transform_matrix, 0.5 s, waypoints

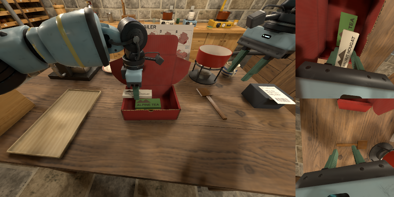R 518 -306 211, -1 14 -99, 94 35 4, 44. L 527 45 109, -1 1 -100, -100 -1 1, 39. Base. Head 0 46. Camera 225 0 390, 69 0 -72, 0 -100 0
right matrix: -0.349 0.937 -0.007 0.518 0.928 0.347 0.138 -0.306 0.132 0.042 -0.990 0.211; gripper: 0.044
left matrix: 0.011 -1.000 -0.009 0.527 -1.000 -0.011 0.010 0.045 -0.010 0.009 -1.000 0.109; gripper: 0.039
base: 0.000 0.000 0.000
head: 0.002 0.805

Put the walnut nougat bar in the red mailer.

right matrix: -0.349 0.937 -0.006 0.518 0.928 0.347 0.139 -0.306 0.132 0.043 -0.990 0.211
left matrix: 0.010 -1.000 -0.006 0.535 -1.000 -0.010 0.003 -0.001 -0.003 0.006 -1.000 0.055; gripper: 0.020
head: 0.004 0.807
